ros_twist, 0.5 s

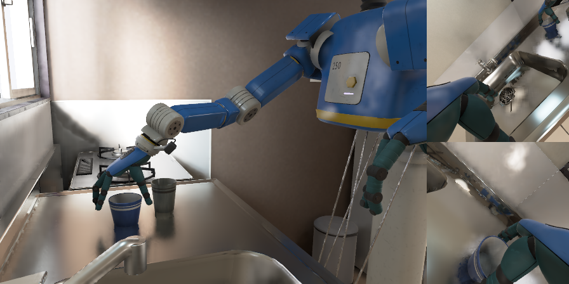R 719 6 51, 0 0 -100, 100 0 0, 96, tips 15 -12 123, 21 106 124, 4 106 125. L 362 476 198, 0 0 -100, -100 0 0, 96, tips 15 12 123, 21 -106 124, 4 -106 125. Base. Camera 710 803 339, -26 -95 -18, -97 26 1

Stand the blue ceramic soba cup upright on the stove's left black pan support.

right_twist: {linear: {x: 0.000, y: 0.000, z: -0.001}, angular: {x: 0.00, y: 0.00, z: 0.00}}
right_gripper: {position: 0.092}
right_thumb: {thumb_x: 0.000, thumb_y: 0.010, thumb_z: 0.002}
right_index: {index_x: 0.000, index_y: -0.017, index_z: 0.003}
right_middle: {middle_x: 0.000, middle_y: -0.012, middle_z: 0.000}
left_twist: {linear: {x: 0.000, y: 0.000, z: 0.000}, angular: {x: 0.00, y: 0.00, z: 0.00}}
left_gripper: {position: 0.096}
left_thumb: {thumb_x: 0.000, thumb_y: 0.000, thumb_z: 0.000}
left_index: {index_x: 0.000, index_y: 0.000, index_z: 0.000}
left_middle: {middle_x: 0.000, middle_y: 0.000, middle_z: 0.000}
cmd_vel: {linear: {x: 0.000, y: 0.000}, angular: {z: 0.000}}
